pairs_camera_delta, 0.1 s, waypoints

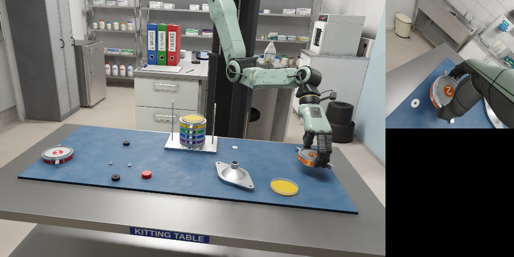R 406 85 987, -4 92 38, 0 38 -93, 93, tips 19 2 149, 31 114 150, 8 113 150, -13 51 68. Base. Camera 510, 4 -92 -38

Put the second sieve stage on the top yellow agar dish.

position x=+1 y=-19 z=-8 rotation rx=+0.1 ry=+0.0 rz=+0.0 grip=-15 thumb thumb_x=+1 thumb_y=+23 thumb_z=+0 index index_x=-1 index_y=-11 index_z=+1 middle middle_x=+0 middle_y=-10 middle_z=+0 ring ring_x=+0 ring_y=+0 ring_z=+0 | base forward=+0 left=+0 turn_left=+0.0
